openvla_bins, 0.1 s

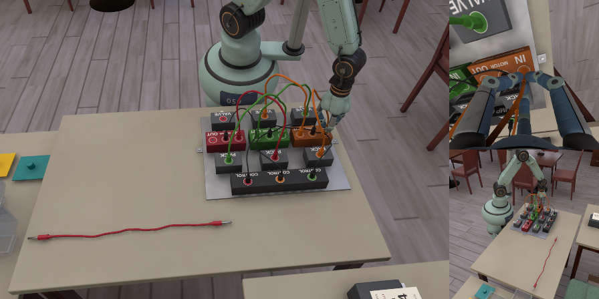R 347 -79 1124, -1 65 76, 77 49 -41, 5, tips 0 -10 146, 9 5 146, -9 5 146. Base. Camera 884, 1 -65 -76

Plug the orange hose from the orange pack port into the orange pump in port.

128 126 126 128 128 128 0 128 128 128 128 128 128 128 128 128 128 128 128
